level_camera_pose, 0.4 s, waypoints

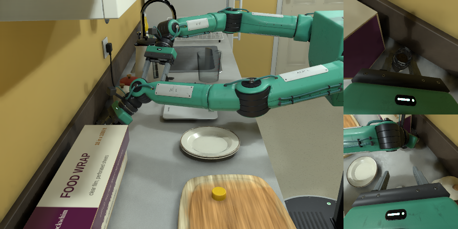R -83 449 1240, -29 70 -65, -92 -1 40, 68. L -263 585 1059, -72 65 -26, -35 -1 94, 41. Camera 642, -1 44 90, 100 3 0
R479612560471570435408499540068 L434646515428565474465499594041

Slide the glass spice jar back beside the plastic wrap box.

R480612560 L432648514428564472463499593001
